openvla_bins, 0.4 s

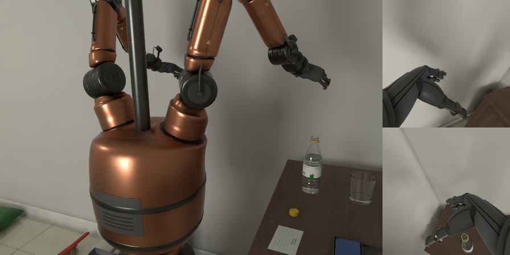R 421 -172 1179, 21 20 96, 93 27 -26, 81, tips 13 -10 103, 18 89 104, 3 90 105, -11 90 102. L -40 -235 1537, 77 62 -16, -40 27 -88, 81, tips 13 10 103, 18 -89 104, 3 -89 105, -11 -90 102. Camera 617, -3 -95 -30

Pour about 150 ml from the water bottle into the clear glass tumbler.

162 186 99 133 134 115 255 128 128 128 128 128 128 128 128 128 128 128 128 128 128 128 128 128 128 255 128 128 128 128 128 128 128 128 128 128 128 128
